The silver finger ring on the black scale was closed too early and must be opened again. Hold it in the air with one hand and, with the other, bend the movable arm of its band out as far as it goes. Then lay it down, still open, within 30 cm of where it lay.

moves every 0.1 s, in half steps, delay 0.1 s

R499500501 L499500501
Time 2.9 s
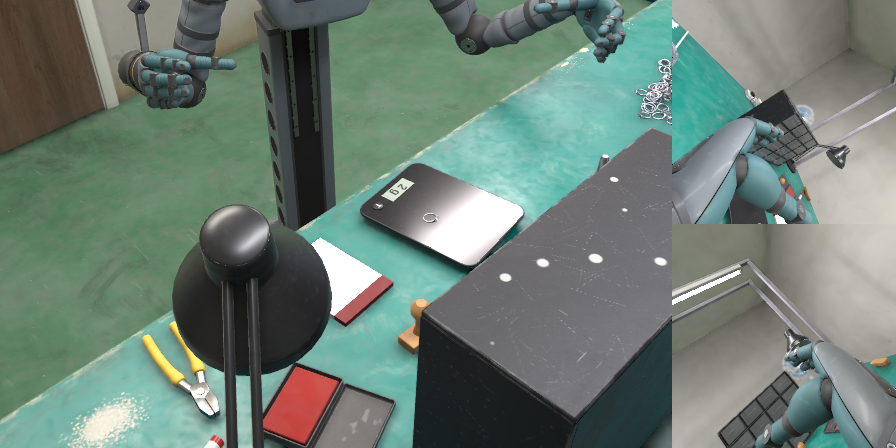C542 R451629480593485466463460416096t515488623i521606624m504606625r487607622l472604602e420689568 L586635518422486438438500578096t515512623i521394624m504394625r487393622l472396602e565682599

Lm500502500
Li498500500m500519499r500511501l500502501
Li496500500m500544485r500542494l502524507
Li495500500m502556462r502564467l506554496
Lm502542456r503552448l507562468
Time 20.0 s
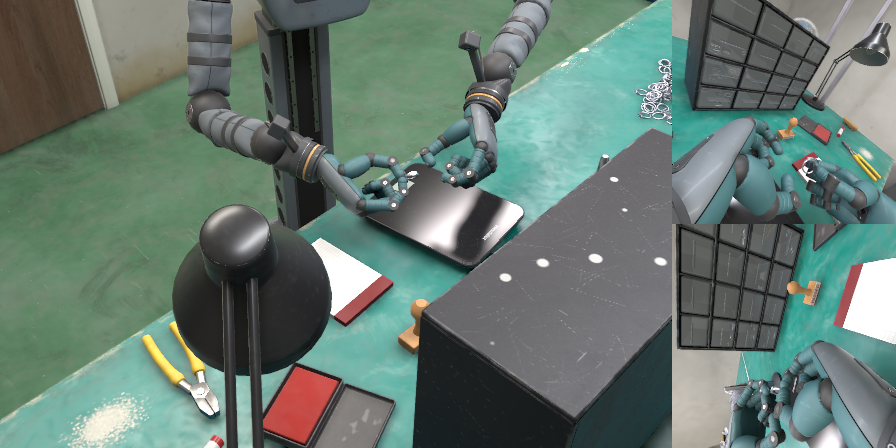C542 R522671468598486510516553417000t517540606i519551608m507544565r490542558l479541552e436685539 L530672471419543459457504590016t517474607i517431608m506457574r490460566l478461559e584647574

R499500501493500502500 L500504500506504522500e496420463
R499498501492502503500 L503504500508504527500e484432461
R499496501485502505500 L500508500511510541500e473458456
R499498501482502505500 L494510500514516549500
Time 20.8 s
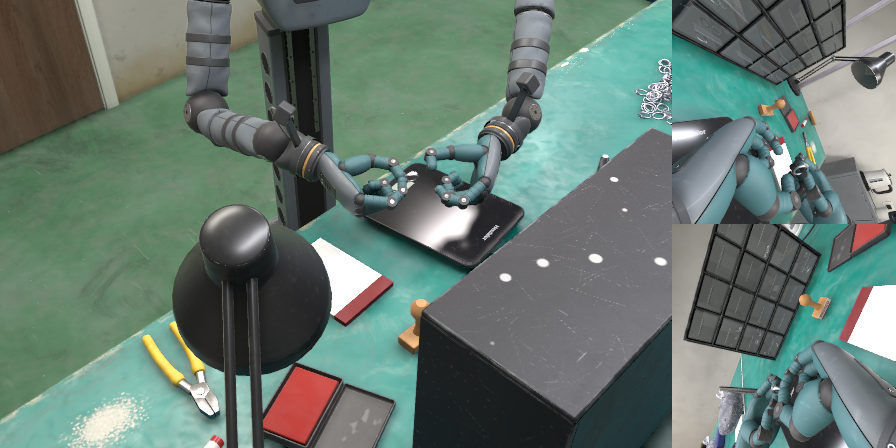C542 R521671468599495510511538408000t517540606i519551608m507544565r490542558l479541552e435685540 L528673469403492477480469593016t517474607i517431608m506457574r490460566l478461559e576633559

L489498500505506521500
hold
hold
L492498500501502490500t500498500i500503500
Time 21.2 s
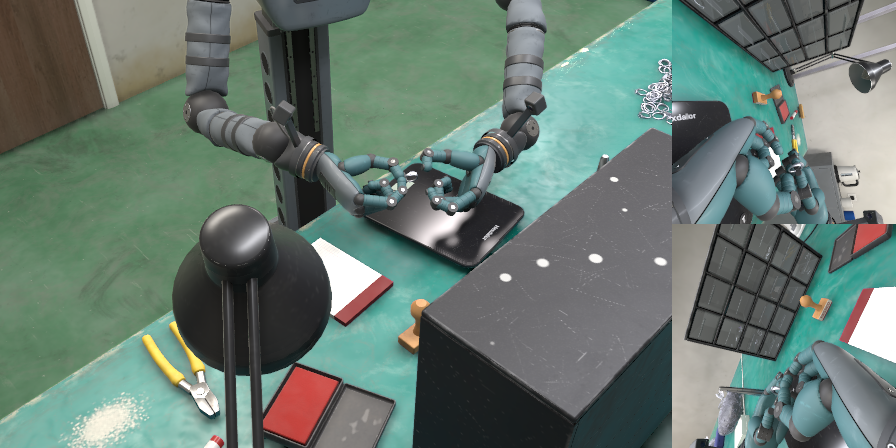C542 R521671468599495510511537408000t517540606i519551608m507544565r490542558l479541552e435685540 L526672469404479481489464593016t517474607i517431608m506457574r490460566l478461559e572638556

L481494496504504481500t500495500i501506500
L477494498502504486500
L480496501501502493500i501506500
L483496501
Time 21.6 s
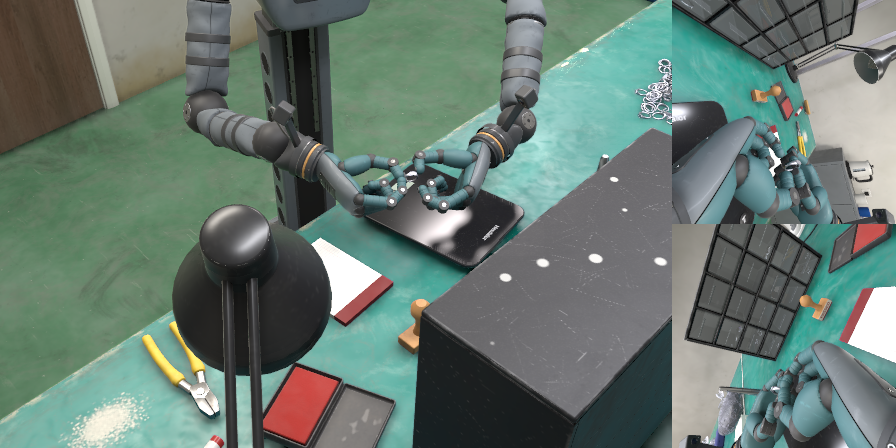C542 R521671468599495510511537408000t517540606i519551608m507544565r490542558l479541552e435685540 L522672468402489483488463592009t517470607i518436608m506457574r490460566l478461559e572634555

R500498503 L486496501t500499500
Lt500498500
Lt500498500
Lt500500499i500502499
Lt500499500i500500499
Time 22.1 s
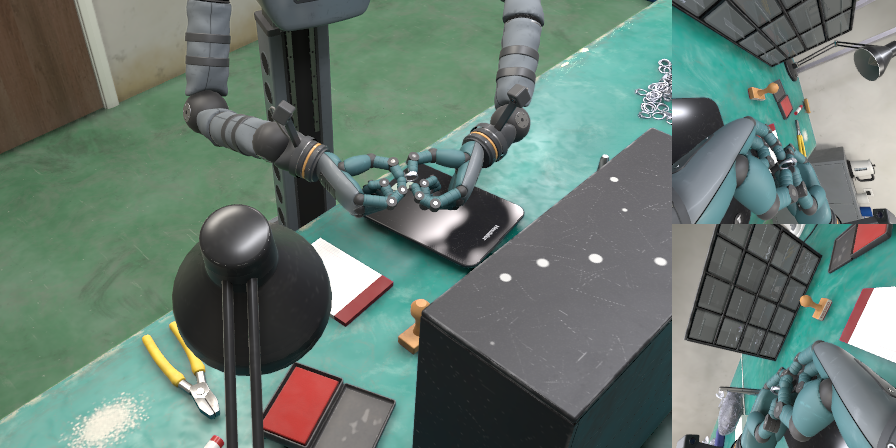C542 R521671468599495510511537408000t517540606i519551608m507544565r490542558l479541552e435685540 L520672468402489483488463592005t517468607i518439608m506457574r490460566l478461559e571634554

Lt500498500i500503500
Lt500496500i500505500
Lt500496500
Lt500496500i501505500
Li501505500
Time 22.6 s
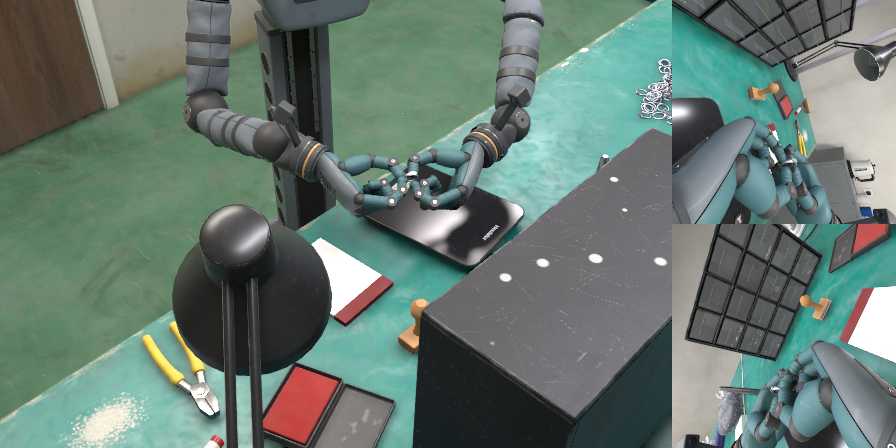C542 R521671468599495510511537408000t517540606i519551608m507544565r490542558l479541552e435685540 L520672468402489483488463592000t517465606i519444608m506457574r490460566l478461559e571634554

Lt500498500
Lt500498500
Rt504513492 Lt500501499
Lt501495496i501506496m500500499r500500499l501500499
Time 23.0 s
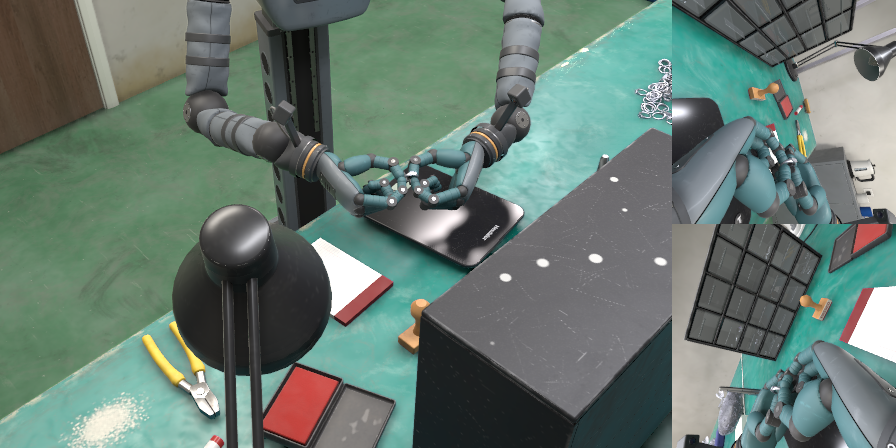C542 R521671468599495510511537408000t517540606i519551608m507544565r490542558l479541552e435685540 L520672468402489483488463592000t517462607i519448608m506457574r490460566l478461559e571634554

Lt502489493i502511492m500500497r500500497l501500497
Lt501491495i501509494
Ri502490493m500501498r499501498l500500499 Lm500500497r500500497
Rt503509495i501493496 Lt501491495i501508494m500500497r500500497l501500498
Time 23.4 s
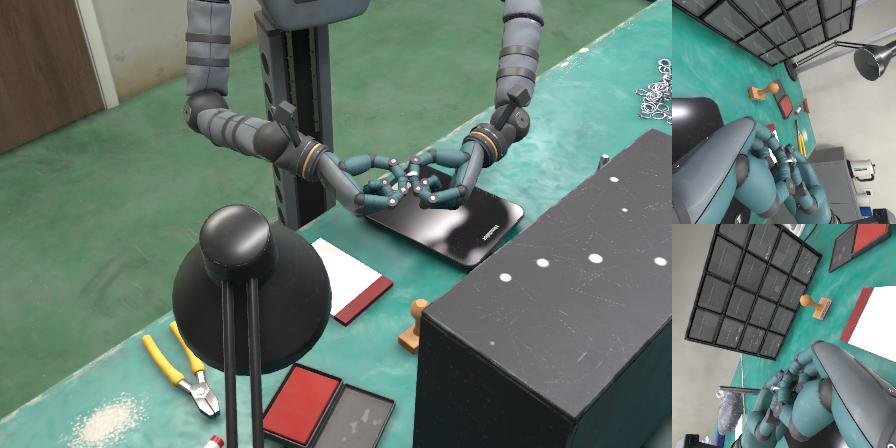C542 R521671468599495510511537408000t517540606i519551608m507544565r490542558l479541552e435685540 L520672468402489483488463592000t518461605i520450607m506457572r490460563l479461557e571634554

Ri501492495l500501499 Lt501489494i501510493m500500497l501499498
Ri501493496m500500499r500501499 Lt501488494i501511493m500500497r500500497l500499498
R499498501501496499500 Lt502487493i502512492m500500497r500500497l500500498
R497500500508478497500i500492494e496482469 L500500503500502494500t502488493i502511492m500500497l500500498
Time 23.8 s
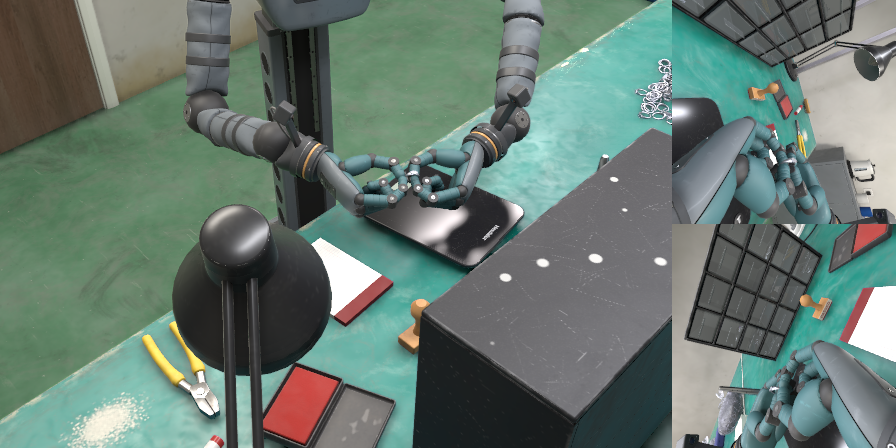C542 R521671468599495510511537408000t518540607i521551609m507545563r490543556l478542551e435685540 L520672468402489483488463592000t517461606i520450608m506456568r490460561l479460555e571634554

R493498499514460497500i502493495 L502500504501504490500t502492496i502508495m500500497r500499497l500499498
R491494497514462499500t503511493i502491494 L503498503500504489500m500500497l500499498
R490492499509474505500t502512492i502489493 L504498501501504487500t502490495i502509493m500499498
R492492500503484508500t502513491i501486489 L504500504501506487500t502488494i502511492m500499498r499499499l500499499
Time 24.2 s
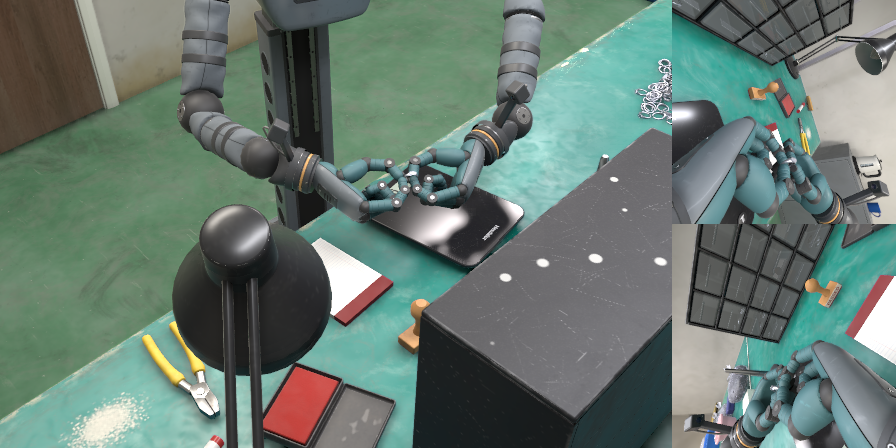C542 R521671468595491531531545416000t519540606i521552609m507545563r490543556l478542551e434680531 L520672468401495485488463592000t517461606i519450608m507456565r490460557l479459552e571631554

R493496502500488511500t500514492i502486490 L500496506501506487500t502490495i502508494m500499499r499498499
R496496502499492513500t501515490i503485488 L499498504499506486500t501492496i501505495
R496496502501494514500t502516490i504484488 L500498503499506486500i501505496
R496496502501492514500 L500498503502506486500i502506495m500500501
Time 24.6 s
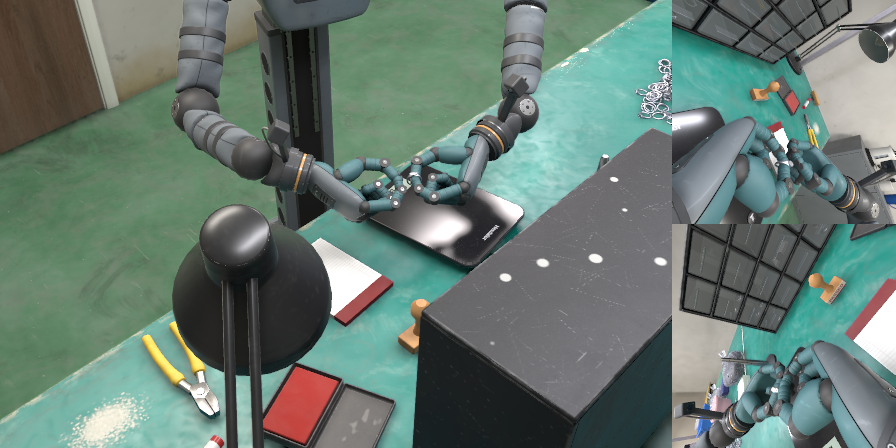C542 R519670468592498540536548420000t518542605i519551608m507545563r490543556l478542551e433675526 L521672468401506489488464593000t517460606i519450608m507455563r490458556l478458551e570628553

R497496500501492514500 L500498503502506486500t502492496i502507495
R497496500501492514500 L500498503499506486500m500499500r500499500
R496496502501492514500t501511492i503488491m500501498r500501498l500501498 L500498503499504486500t501494497i498505497e496496496
R496496502502492513500t501506496i502493495m500501497 L500498503499504486500i501506496
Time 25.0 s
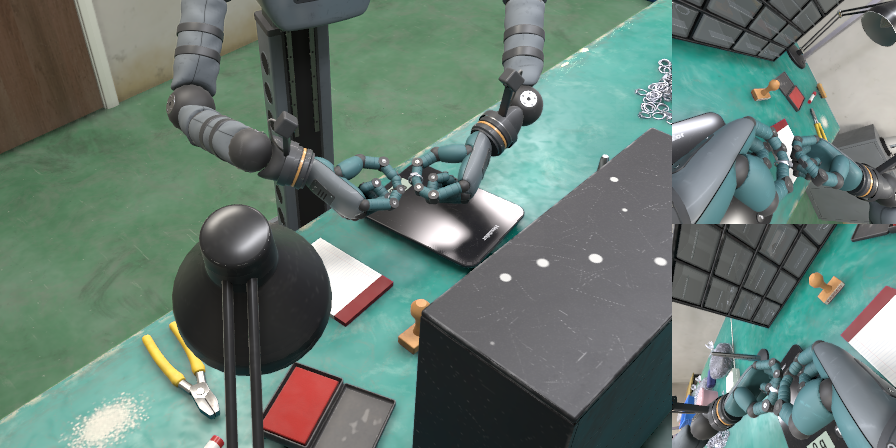C542 R518670468589508545535553423000t518542606i519551608m507545563r490543556l478542551e433671521 L521673468402517494489464593000t516459606i519450608m507455564r490458556l478458551e568624551

R499496501501492514500t500501498i501497497r500501498 L502498504501506484500m500501500
R499494501501492514500t500499499i501500499m500500501r499500500l500499500 L502498504501506484500
R499496501502494513500m500499504r500499502l501498502 L500498503501506487500t502493496
R499498501500496508500t500499500m500498505r500498504l501498504 L499498504501504493500
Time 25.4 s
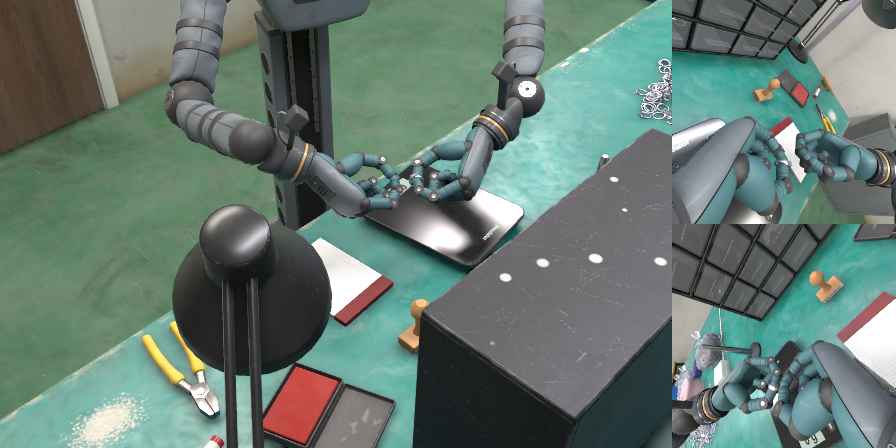C542 R517669467585517551534557425000t518541605i519551607m507546560r490544554l478543549e433667517 L522673468404528498488465593000t516459606i519450608m507455563r490457556l478458551e567620551

Rm500498505r500498504
Ri500499499r500499503l501499503
Rt500501500m500500503r500500502
Rt501507497i501493496r500500502
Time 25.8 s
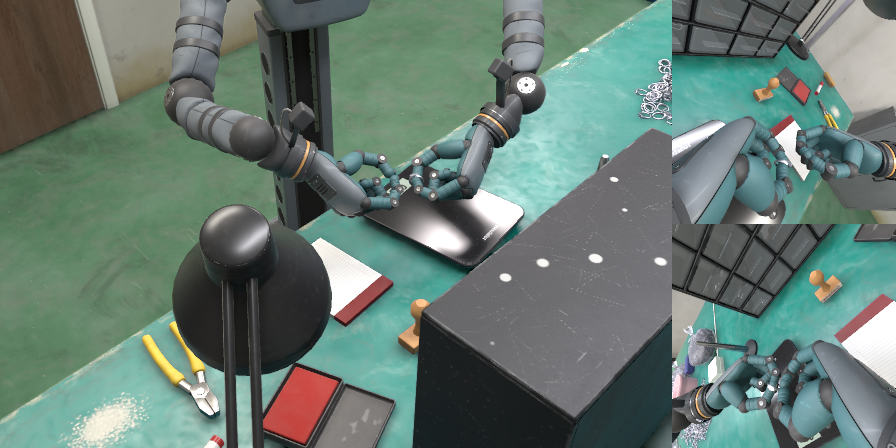C542 R517669467583520552533559426000t518539605i520552607m507544566r490542559l478541553e434665516 L522673469405531500489465593000t516459606i519450608m507455563r490457556l478458551e566619550

Rt501513492i502488491m500501500r500500501 L500500503
R500496503496504493500t501511493i501490492m499500500 L500496503497496503500
R500494506490512485500t500502497i499497496m500499503r500500502l500500502 L500490503492492512500
R500492506487516479500t500493501i499509501m500500505 L502484504488490519500
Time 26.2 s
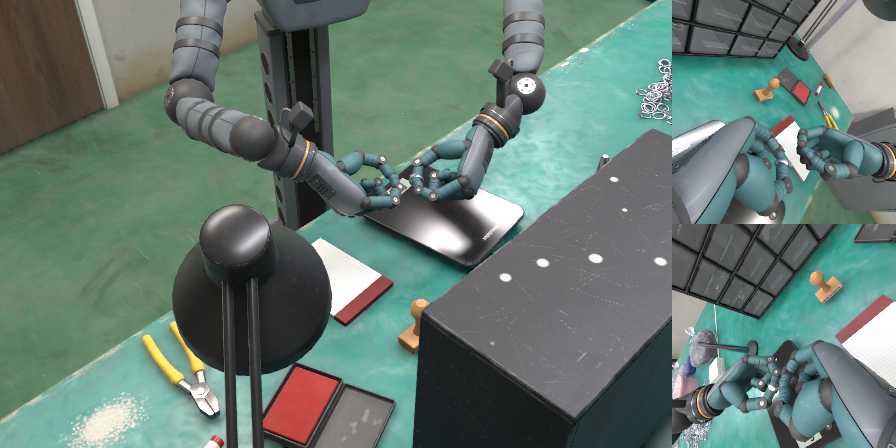C542 R517669467584518551533557425000t517541604i520550606m506544567r490542560l479540554e433666517 L522673468405530499488466593000t516459606i519450608m507455563r490457556l478458551e567619551

R500490506486516476500t501489502i499513502m500499504 L500484506489490520500
R503492506485516475500t500491503m500500504r500500502l500500502 L499486504489490520500
R503492506485518475500i498506501r500500502 L499486504489490520500
R502492504486518476500i499501500r500500502l500500502e511536541 L500484503489488520500
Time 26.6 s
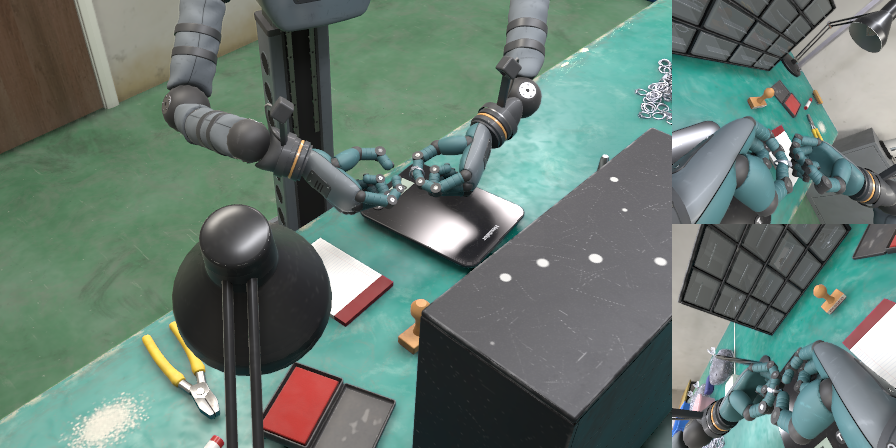C542 R518667467592508539532543415005t517532606i519562608m506543572r490542562l478540556e430674524 L521669468402515489485472595000t516459606i519450608m507455563r490457556l478458551e573625555

R502492504486518476500t500501500i499499500r500500502 L500484503489490520500
R503492506485516475500 L500484503489490520500
R503492506485516475500r500499501l500499501 L497484503488490522500
R503492506486518476500i500499500r500499501 L497484503488488522500
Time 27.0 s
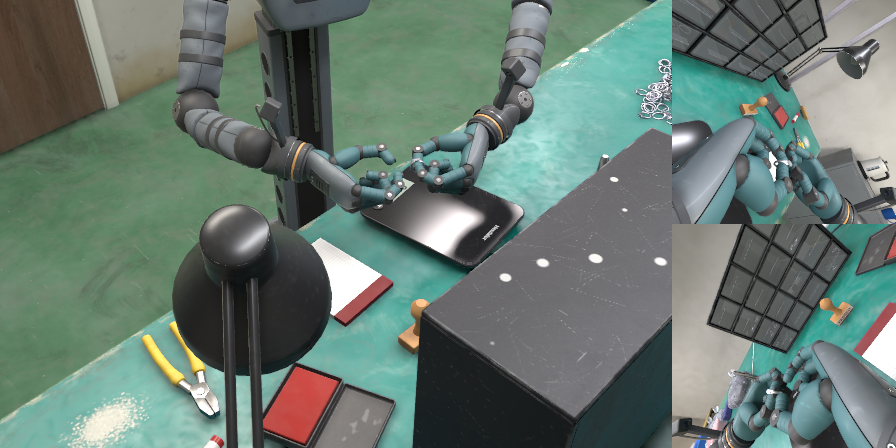C542 R518665467596494526527527408006t517532606i518563608m506543574r490541565l478540558e432681534 L521665468402499481482477596000t516459606i519450608m507455563r490457556l478458551e576632559

R503492506486518476500l501499501 L497484503489488520500
R503492506486516476500t500501500 L500486503488490519500
R503494503485516475500e536516531 L497486503488490519500
R501496501489514482500 L497488503493492516500
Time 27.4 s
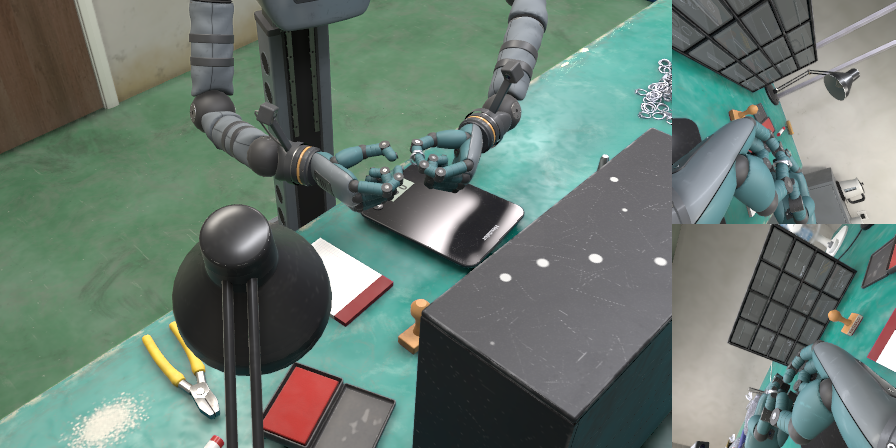C542 R519663468597478515518513402005t517532606i518562608m506543574r490541566l479539560e438687543 L521661468405482474477482596000t516459606i519450608m507455563r490457556l478458551e577641562

L497494503496496507500
R500496503499502499500
R500498503499500499500 L499498501500500500500
hold
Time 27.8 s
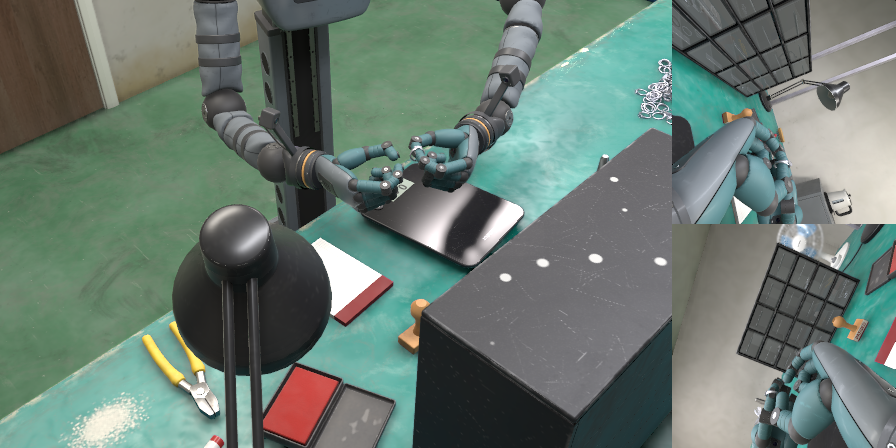C542 R519662467595471509512507401005t517533606i518562608m506543574r490540566l479539560e442688546 L521660468408474471474484595000t516459606i519450608m507455563r490457556l478458551e577645563

hold
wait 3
L497498503
L496498504
hold
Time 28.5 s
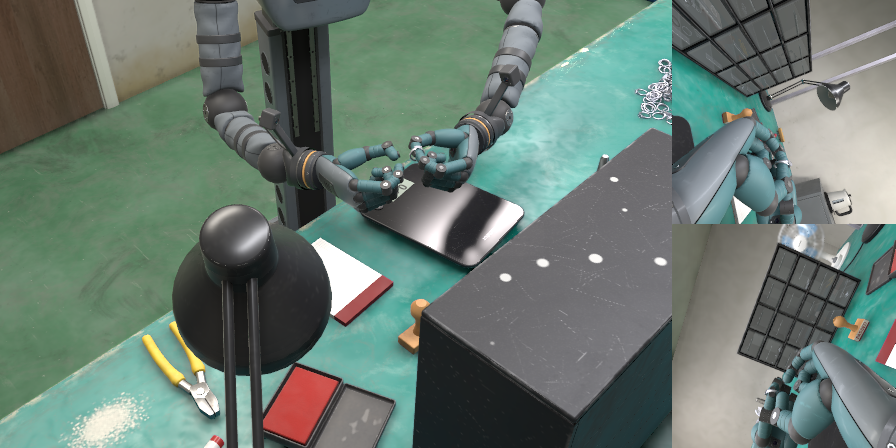C542 R519662467595471510512507401005t517533606i518562608m506543574r490540566l479539560e442689546 L521660467408474471474484595000t516459606i519450608m507455563r490457556l478458551e577645563

hold
hold
R509500503503498491500
R520500502504498484500
R523496502502498489500
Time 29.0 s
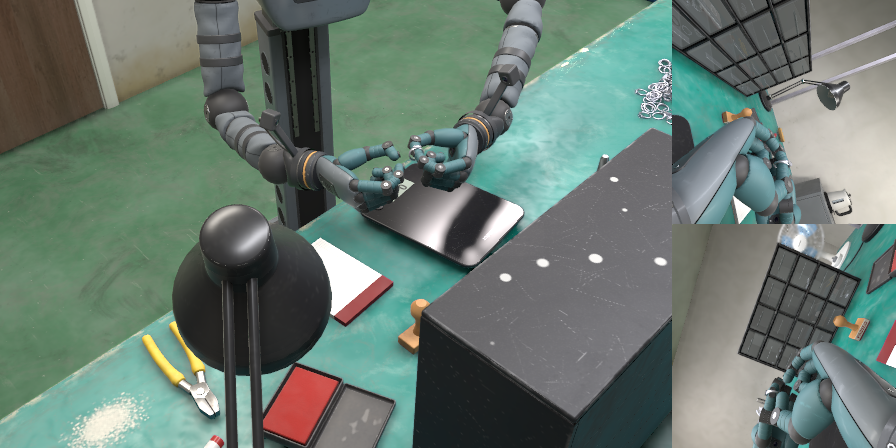C542 R520662468594468510513507401005t517533606i518562608m506543574r490540566l479539560e444689546 L521660468408474471474484595000t516459606i519450608m507455563r490457556l478458551e577645563

R517494505
R507496504
hold
hold
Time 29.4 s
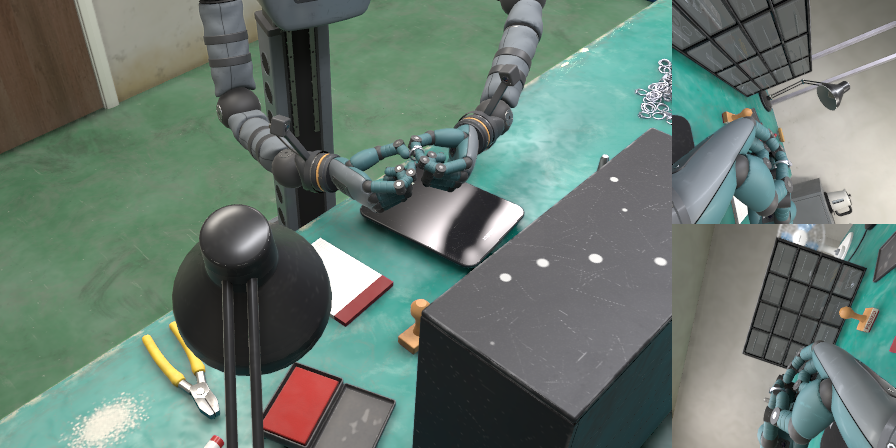C542 R524661468593464511514508401005t517533606i518562608m506543574r490540566l479539560e448688547 L521660468408474471474484595000t516459606i519450608m507455563r490457556l478458551e577645563

R501500501t500501501i500498500
R503500503t500504501i500496500
Ri501496500
Rt500503500i501496500 Lt503492495i502508494
Ri501496500 Lt503490494i502510493
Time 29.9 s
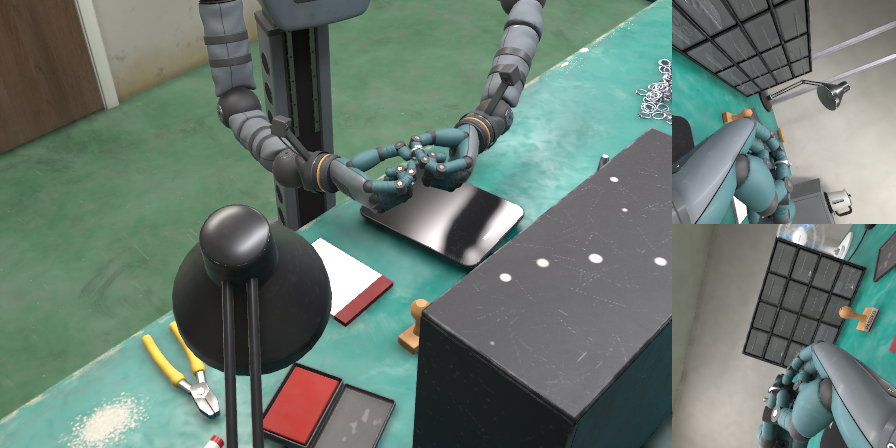C542 R524662468593464510514508401000t517536606i518559608m506543574r490540566l479539560e449688547 L521659468408474471474484595000t516459606i519450608m507455563r490457556l478458551e577645563

Rt500501500i500496500 Lt503488493i502511492
Rt500501500i500496499 Lt503492496i502508495m500499499r500499499l500500499
Rt500502501i500497500 Lt502493497i501507496
R499500501t500503501 Lt502493496i501508495
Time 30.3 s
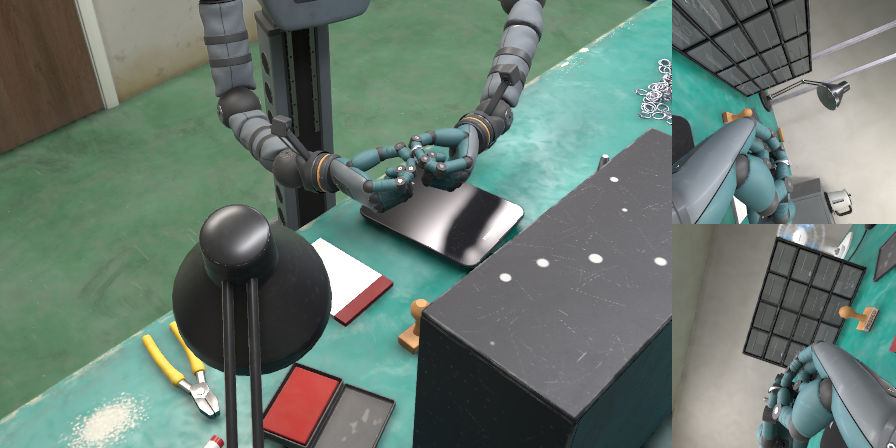C542 R524662468593464511514508401000t517538606i519554608m506543574r490540566l479539560e449688547 L521660468408474471474484595000t516458605i520450608m507455563r490457556l478458551e577645563

Ri500498500 Lt503491495i502509494
Rt500504500 Lt502492495
R499498501t501505497i502493496m500500499r500500499l500500499 Lt502493496i500507495
Rt502512492i503487491m500500497r500500497l500500497 Lt503492495i502508494r500501500l500500501
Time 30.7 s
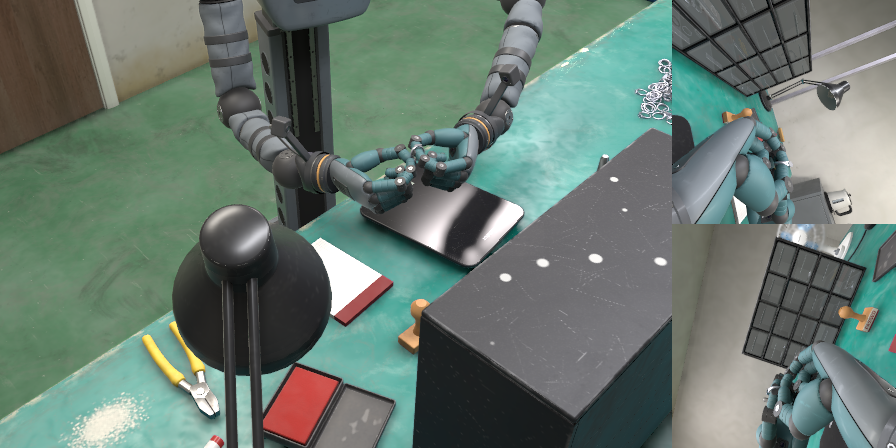C542 R524662468593464511514508401000t517541607i519553609m506543574r490540566l479539560e449688547 L521660468408474471474484595000t516459606i520450608m507454562r490456555l478458550e577645563

Rt503516488i504482487l501500497 Lt502493497i501507496
Rm500500497r500500497
Rm500500497r500500497l501501497
Rm500500497 Ll501500500
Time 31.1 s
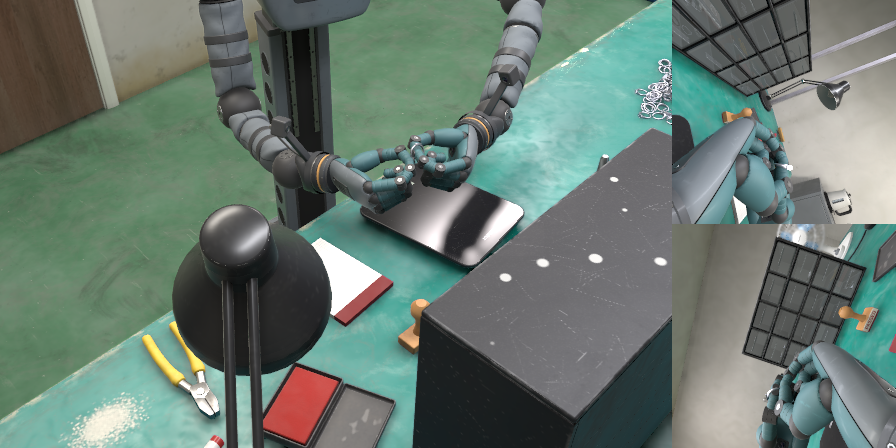C542 R524662468593464511514508401000t517542605i519551608m507543571r490540563l479539557e449688547 L521660468408474471474484595000t516459606i520450608m507454562r490457556l478458551e577645563

Rt503514491i503485490m500500497r500500497l500500498 Li501507495
Rt503515490i503485489l500500498
R496500502t502510494i502490493m499500500r499500500l501500500 Li501509494
R493502502t501499499i500501498m500500502r500500502l500500502
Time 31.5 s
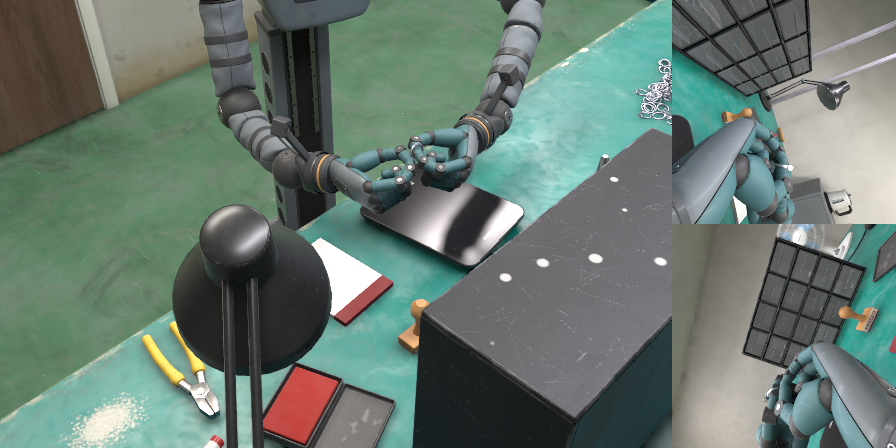C542 R524662468593464510514508401000t517542606i519551608m507544567r490540560l479540554e449688547 L521660468408474471474484595000t516459606i519450608m507454562r490457556l478458551e577645563

R490502502t501492501i499509500m500500506r500500506l500499506 Li502507495
R490502502t500491501m500500506
Ri499507501r500501503
Rr500500502
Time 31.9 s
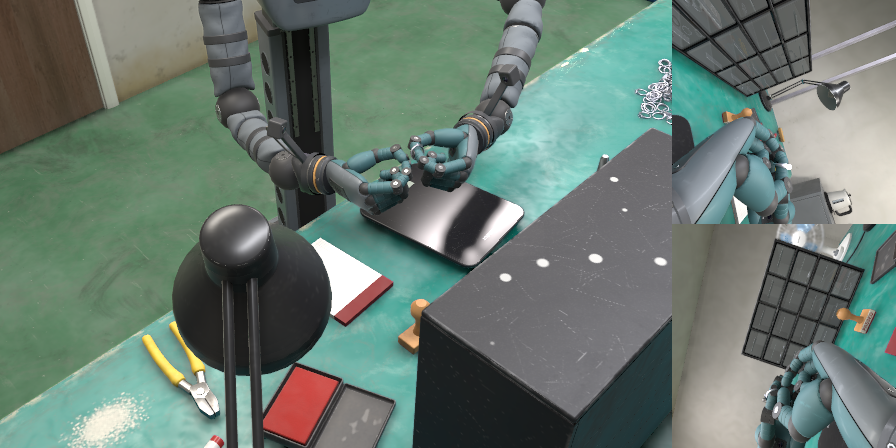C542 R522662468593464511514508401000t518536606i519558607m506543572r490540565l479539558e448689547 L521660468408474471474484595000t516459606i519450608m507454562r490457556l478458551e577645563

Rt500499500m500500501r500500501
hold
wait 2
Le496508499
Le496518504
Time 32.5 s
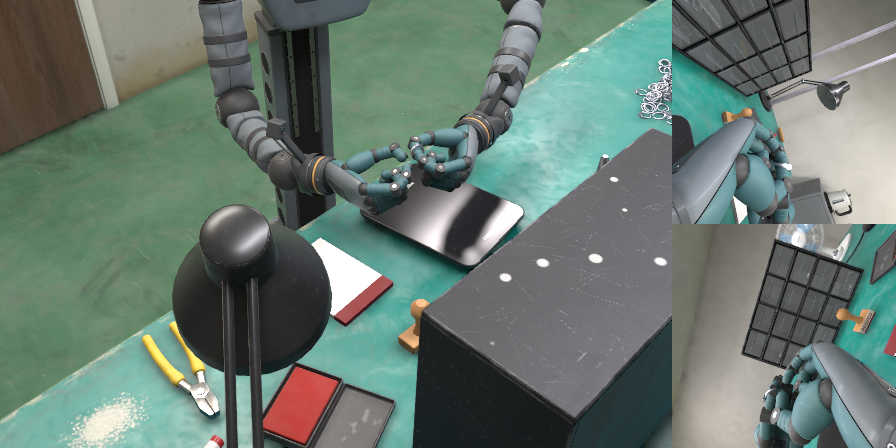C542 R522662467593464510514508401004t517533606i518561608m506543574r490540566l479539559e448689547 L521660468408474471474484595000t516459606i519450608m507454562r490457556l478458551e577645563

Le496522507
R494498500501500501500 L500502503501500496500e497516503
R481498496506496508500 L504506504499502483500e504492501
R470498494509494517500 L510512507499506469500
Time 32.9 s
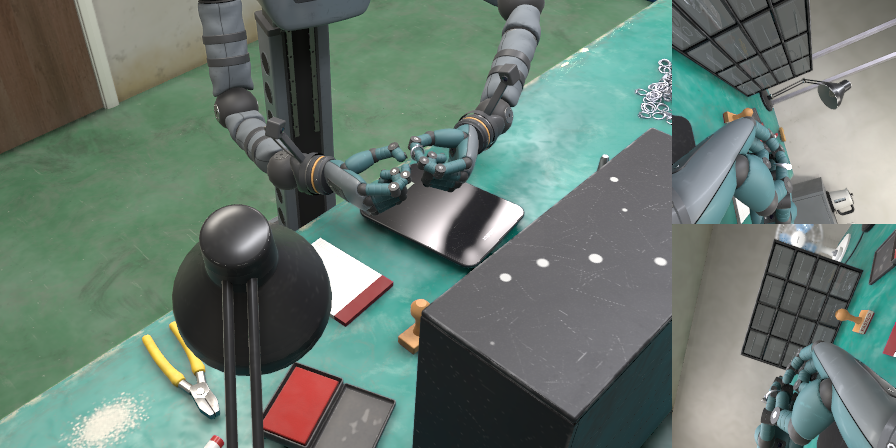C542 R522662467593465511515509402004t517533606i518561608m506543574r490540566l479539559e447689547 L521660468407477471474484595000t516459606i519450608m507454562r490457556l478458551e577648565

R464496491512492519500 L510514507500506465500
R464494491515492519500 L510514507500506465500
R467494491513492521500 L510514507500506465500
R469494493512492519500 L510514507499504463500
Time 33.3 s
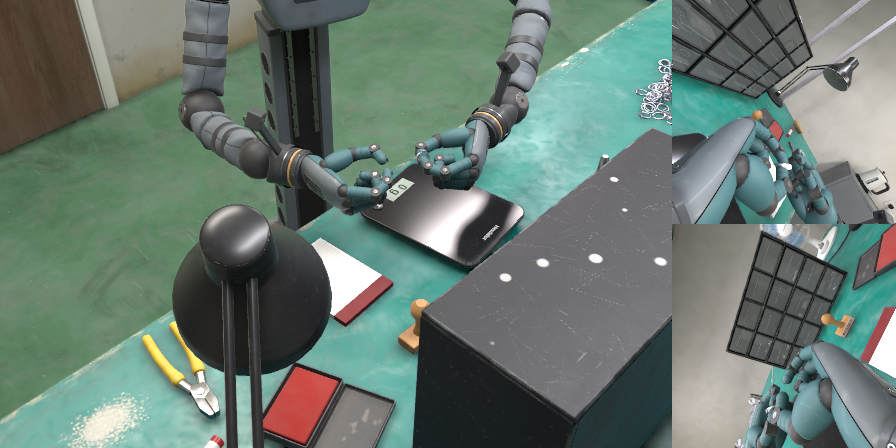C542 R514662465597478513518521404004t517533606i518561608m506543574r490540566l479539559e433685540 L524665469403503475475491597000t516459606i519450608m507454562r490457556l478458551e579641564

R470494494513492518500 L509514508497506465500
R471494493513492518500 L510514507499506466500
R471494493513492521500 L509514505500506465500
R471494493513492521500 L507514507500506465500
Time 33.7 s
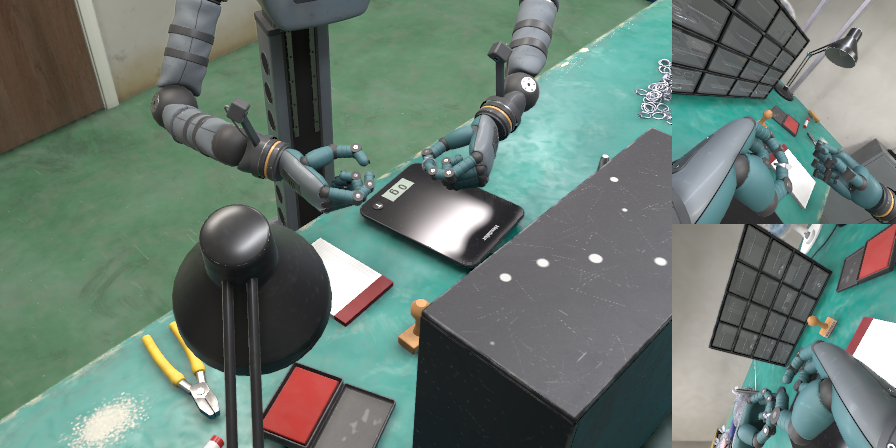C542 R508662463598491518520533408004t517533606i518561608m506543574r490540566l479539559e423679534 L526669470406528479478498597000t516459606i519450608m507454562r490457556l478458551e580633564

R471492493512492519500 L507514507500504465500
R473492494512492519500 L506516508500504465500
R474494492512492519500 L506516508500506465500
R474494492512492519500 L507518507500506465500
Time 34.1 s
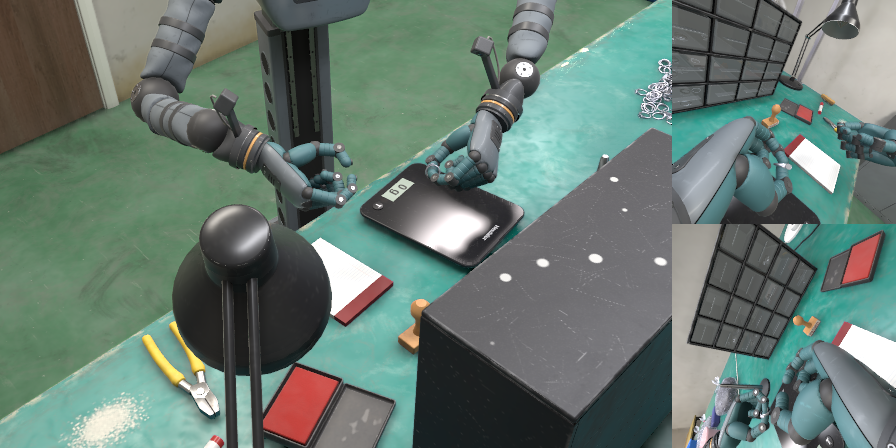C542 R501661461597504523519545413004t517533606i518561608m506543574r490540566l479539559e417671527 L528674471417553483482504598000t516459606i519450608m507454562r490457556l478458551e580624562

R474492492513492521500 L507518507500506465500t503493496
R474492492513492521500 L507520507500506465500t503491495i502509494
R474492492512492519500 L504524507500504465500t503490494i502510493
R476494494513492518500 L504526507502504466500t504488492i503512491
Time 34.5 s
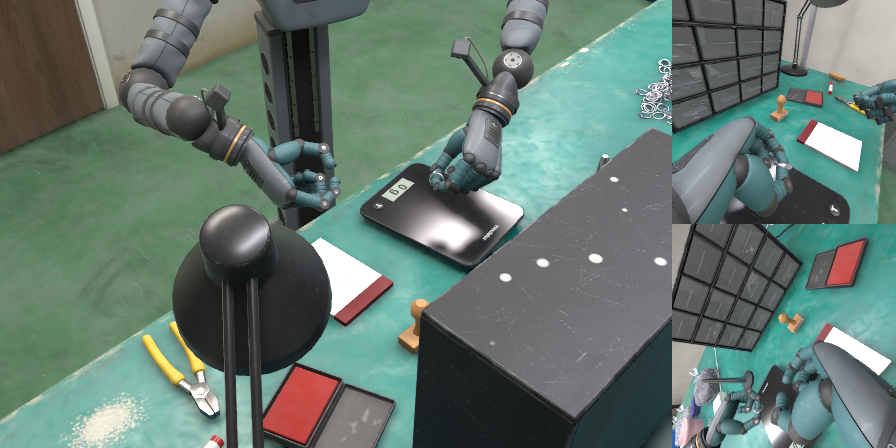C542 R495660459594516530516557419004t517533606i518561608m506543574r490540566l479539559e415663521 L531679472434574486488508599000t516459606i519450608m507454562r490457556l478458551e576615559

R476494494512492519500 L504530507503504465500t504486491i503513490
R476494494512492519500 L504536507504504466500t504485490i503515489
R476494494513492521500 L503538506503502473500t504487492i503513491m500500499r500499499l500499499
R477494495511492518500 L503536503503500479500t503491495i502509494
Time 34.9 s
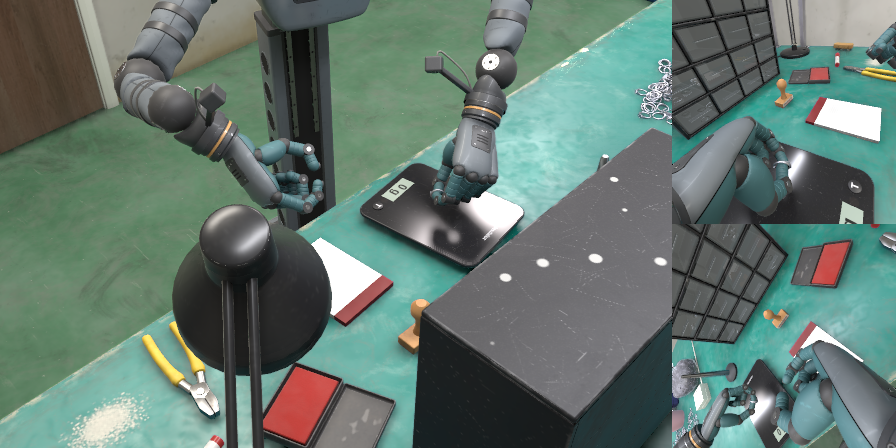C542 R489660457589526538512567427004t517533606i518561608m506543574r490540566l479539559e416655516 L532687473455589490493508599000t516458606i520450608m507454562r490457556l478458551e569609555

R490494499505496510500 L502532504505498486500t502495497i501505496m500500501r499500500l501500500
L500522503503498491500m500501502r500501501l501501501
R502500504500500500500 L501516501501500496500
L503514500501502496500t503493496i502507495
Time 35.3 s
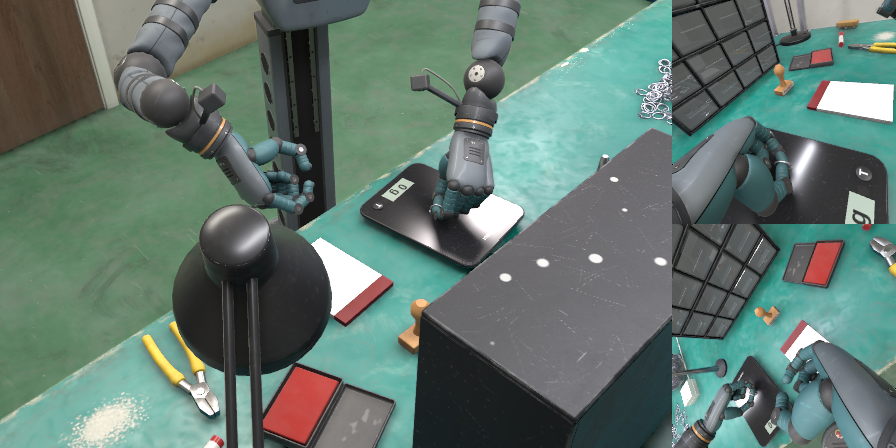C542 R487659456586530541509570429004t517533606i518561608m506543574r490540566l479539559e417651513 L533694473464593492493506600000t516459606i519450608m507455563r490457556l478458551e564609551

L501510501
Lt503492496
Lt503493496m500499499
Lt503492495i502508494r500499500
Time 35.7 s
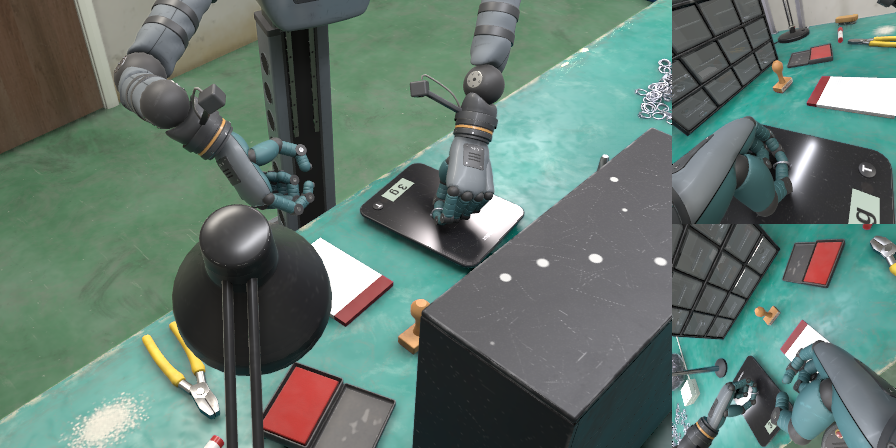C542 R487659456586530541509570430004t517533606i518561608m506543574r490540566l479539559e417651513 L533696473465593492494506600000t516459606i519450608m507455563r490457556l478458551e563610550

Lt503490494i502510493
Lt504488493i503511492
L502498504500500500500t503489494i502510493
L503494506t503491495i502508494
L504492504t502495497i501506496r499500499l500499499
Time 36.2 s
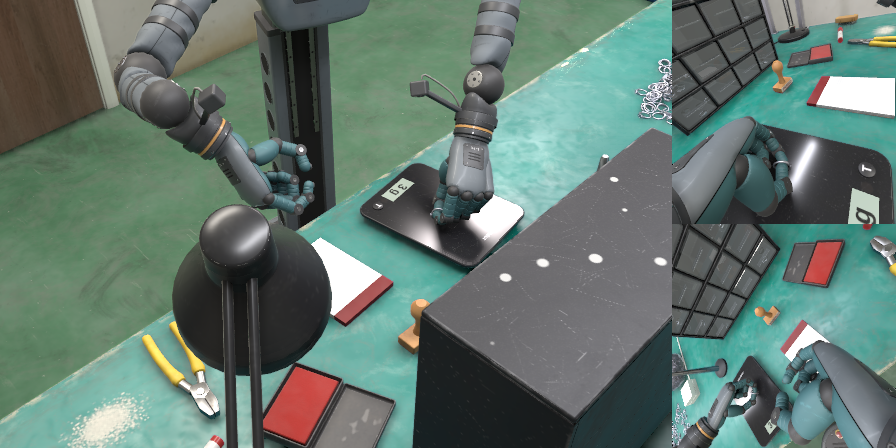C542 R487659456586530541509570430004t517533606i518561608m506543574r490540566l479539559e417651513 L533696473465593492494506600000t516459605i519450608m507455562r490457556l478458551e564610550

L503494503t502498499i500503498
Lt502499500i500502499m500501501r500501500l500500501
Lm500501503r500501502l501501502
Lm500501504r500501503l501502503
